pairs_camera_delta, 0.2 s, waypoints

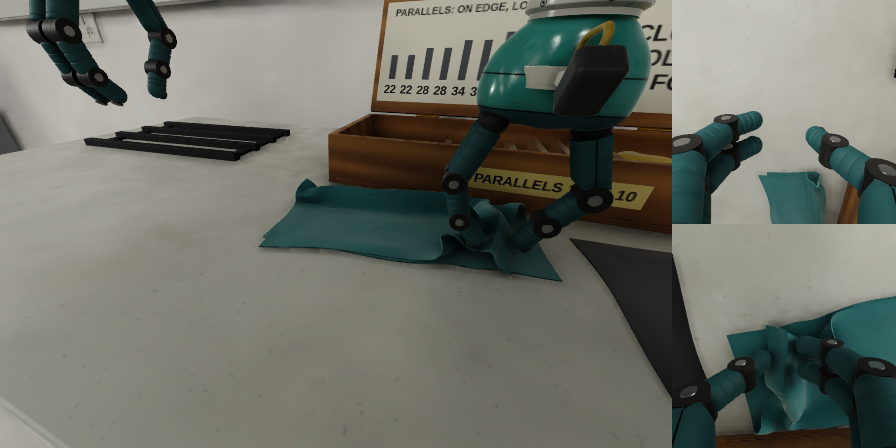R 142 4 241, -3 86 51, -92 -21 31, 20, tips 0 -20 145, 12 18 146, -12 18 146. L -211 -144 287, 0 86 51, 37 -47 80, 35, tips 0 27 146, 12 -26 147, -12 -26 146. Base. Head 22 30. Camera 154, 0 -87 -50

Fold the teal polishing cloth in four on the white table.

R: position x=+0 y=+0 z=+0 grip=+1 thumb thumb_x=+0 thumb_y=+0 thumb_z=+0 index index_x=+0 index_y=+1 index_z=+0 middle middle_x=+0 middle_y=+1 middle_z=+0 | L: grip=+1 thumb thumb_x=+0 thumb_y=+0 thumb_z=+0 index index_x=+0 index_y=+0 index_z=+0 middle middle_x=+0 middle_y=+0 middle_z=+0 | base forward=+0 left=+0 turn_left=+0.0
